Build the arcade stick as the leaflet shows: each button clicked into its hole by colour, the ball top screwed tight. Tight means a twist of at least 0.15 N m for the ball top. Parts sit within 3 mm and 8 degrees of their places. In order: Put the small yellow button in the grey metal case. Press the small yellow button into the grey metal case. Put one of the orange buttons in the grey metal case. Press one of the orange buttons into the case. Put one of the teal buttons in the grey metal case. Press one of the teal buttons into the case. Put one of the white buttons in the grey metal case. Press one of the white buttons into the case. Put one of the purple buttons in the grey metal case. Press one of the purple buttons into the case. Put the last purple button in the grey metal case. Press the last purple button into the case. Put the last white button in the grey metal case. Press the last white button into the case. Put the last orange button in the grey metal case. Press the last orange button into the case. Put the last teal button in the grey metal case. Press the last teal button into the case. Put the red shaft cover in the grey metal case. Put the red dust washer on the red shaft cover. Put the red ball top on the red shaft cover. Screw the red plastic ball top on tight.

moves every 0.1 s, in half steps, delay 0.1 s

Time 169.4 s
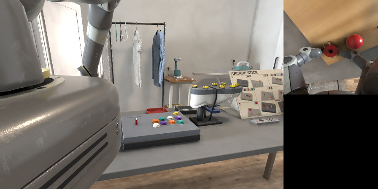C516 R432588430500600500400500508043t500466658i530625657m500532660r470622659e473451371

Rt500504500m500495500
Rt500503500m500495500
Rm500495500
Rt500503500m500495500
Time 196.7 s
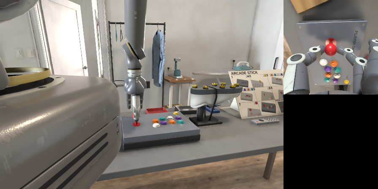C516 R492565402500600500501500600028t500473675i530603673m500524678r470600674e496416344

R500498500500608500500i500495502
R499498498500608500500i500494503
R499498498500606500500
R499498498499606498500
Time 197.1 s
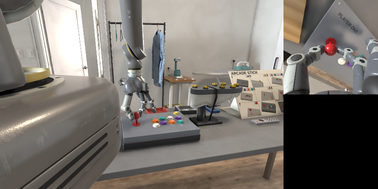C516 R492565403500600500575500566028t500473675i530597675m500524678r470598675e487414346

R499498498499608498500
R500498500500608500500
R500498500500608500500e466500505
R499498498500608500500
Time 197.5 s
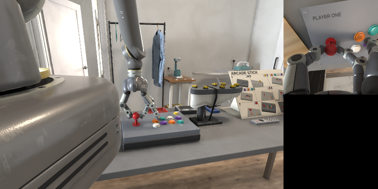C516 R492565403500600500599500489028t500473675i530595676m500525678r470598675e478414349

R499498498500608500500
R500498500500606500500
R500498500500606500500
R499498498499608498500
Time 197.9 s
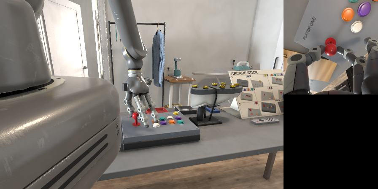C516 R492565403500600500567500426028t500473675i530595676m500525678r470598675e469415350

R499498498499608498500
R500498500500606500500
R500498500502578499500
R500498500502534499500
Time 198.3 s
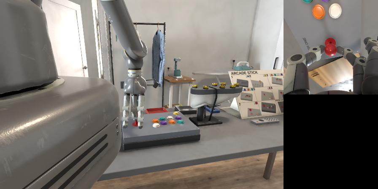C516 R492565402500600500482500402028t500473675i530595676m500525678r470598675e458417353

R500498500500506500500
hold
Rt500514496m500479493
Rt500507498m500490497
Rt500499500m500500501
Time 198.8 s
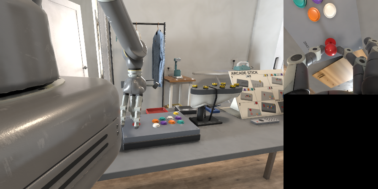C516 R492565402500600500475500403029t500473676i530595676m500525678r470598675e456418353

Rt500498500m500501500
Rt500497500m500502500
Rt500497500m500502499
hold
Rt500499500
Ri500511494m500501500r500510494
R500500500500496500500i500519490m500501500r500515491
R500500500500488500500t500499500i500520488r500516490
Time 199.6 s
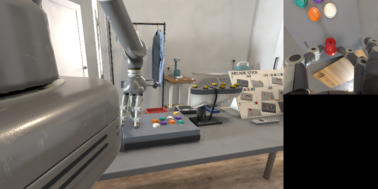C516 R492564403500600500475500403036t500469676i530597675m500528678r470600674e456418353

R500500500500460500500i500515489m500501500r500515490e524492495
R500500500500422500500i500506495r500512491
R502500499500400500500i500506495r500508493
R502500499500396500500i500506495r500505496
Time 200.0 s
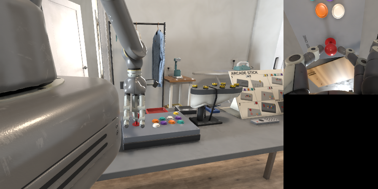C516 R492565402500600500508500400038t500468676i530614666m500529678r470620662e461416352

R499500498500396500500r500503497
R500500500500394500500
R500498500500394500500i500505496r500501499
R500500500500396500500r500504496e551496488
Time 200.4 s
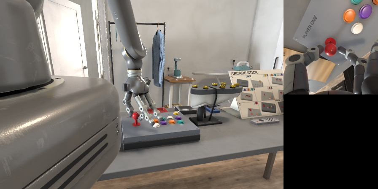C516 R492565402501600500578500438038t500468676i530616664m500529678r470622659e470414350

R500500500500396500500i500505496
R500500500499396502500i500505496r500504497
R499500498498396501500i500505496
R500500500500396500500r500502498
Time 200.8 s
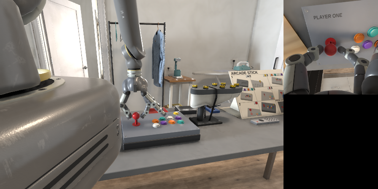C516 R492565403500600500599500514038t500468676i530621660m500529678r470623659e480414348

R500500500500396500500
R502500499498396501500
R499500498498396501500
R499500498501396502500
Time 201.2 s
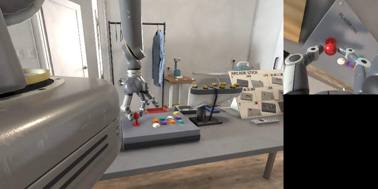C516 R492565402501600500558500582038t500468676i530625657m500529678r470625656e488414346

R500500500501396502500
R500500500500396500500
R500500500500396500500
R500500500498396501500
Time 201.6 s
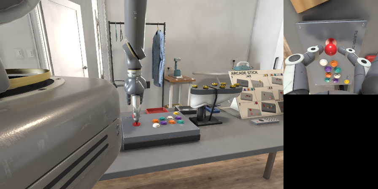C516 R492565402500600501480499598038t500468676i530625657m500529678r470625656e497416344

R502500499500396500500
R500500500500396500500e540514489
R500500500500396500500
R500500500500396500500
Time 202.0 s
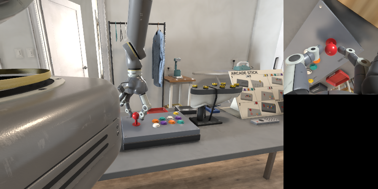C516 R492565402500600500421500562038t500468676i530625657m500529678r470625656e505419341

R500500500500396500500
R500500500500396500500t500501500
R500500500500418500500t500505500m500495500
R500500500500454500500
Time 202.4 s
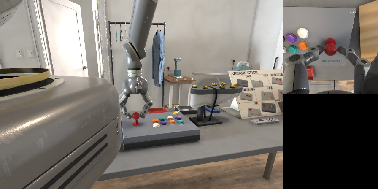C516 R492564402500600500403500476038t500468676i530625657m500529678r470625656e512422339

R498500501500482500500t500505500
Rt500501500m500499500
R500500500500528500500t500506498i500496503m500490497r500496504
R500500500500572500500t500512496i500493506m500482494r500493506
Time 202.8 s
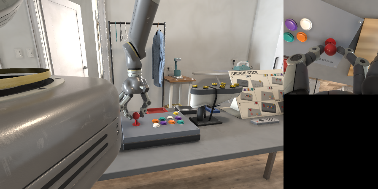C516 R492564402500600500411500455032t500471676i530625657m500527678r470625656e514423339

R500500500500596500500t500515495i500493506m500478492r500493506
R500500500500602500500t500514495i500492506r500492506e475488507
R500498500500604500500t500515495i500492506m500479492r500492506
R500498500500606500500i500492506r500492506
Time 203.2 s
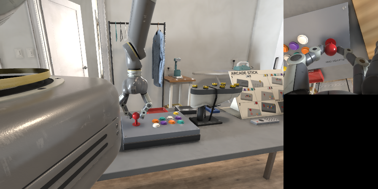C516 R492565402500600500402500518029t500473676i530617663m500524678r470618663e509420340

R500498500500608500500i500492505r500492505
R500498500500608500500i500492505r500492505
R500498500500608500500i500492505r500492505
R500498500500608500500i500492505r500492505
